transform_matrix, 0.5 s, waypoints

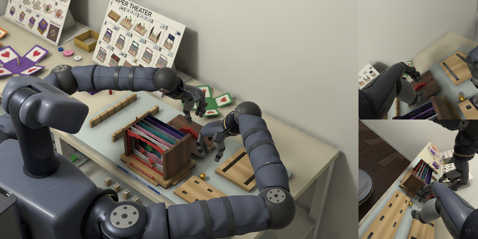R 528 -159 993, 0 0 -100, 12 99 0, 28, tips 15 25 125, 24 68 125, 6 68 125, -10 40 67, -22 39 59. L 634 -31 1011, 4 -2 -100, -99 11 -4, 30, tips 14 -24 124, 23 -69 126, 7 -69 125, -10 -40 66, -21 -39 60. Base. Camera -488 -757 2066, 64 45 -62, 57 -82 -1
right matrix: -0.993 0.118 -0.001 0.528 0.118 0.993 0.002 -0.159 0.001 0.002 -1.000 0.993; gripper: 0.028; thumb: 0.015 0.025 0.125; index: 0.024 0.068 0.125; middle: 0.006 0.068 0.125; ring: -0.010 0.040 0.067; little: -0.022 0.039 0.059
left matrix: -0.107 -0.994 0.037 0.634 -0.994 0.106 -0.023 -0.031 0.019 -0.039 -0.999 1.011; gripper: 0.030; thumb: 0.014 -0.024 0.124; index: 0.023 -0.069 0.126; middle: 0.007 -0.069 0.125; ring: -0.010 -0.040 0.066; little: -0.021 -0.039 0.060
base: 0.000 0.000 0.000

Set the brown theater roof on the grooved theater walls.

right matrix: -0.993 0.118 -0.001 0.528 0.118 0.993 0.002 -0.160 0.001 0.002 -1.000 0.993; index: 0.024 0.068 0.126; ring: -0.010 0.041 0.066; little: -0.021 0.039 0.059
left matrix: -0.108 -0.994 0.033 0.669 -0.994 0.107 -0.016 -0.001 0.012 -0.035 -0.999 1.005; thumb: 0.015 -0.024 0.124
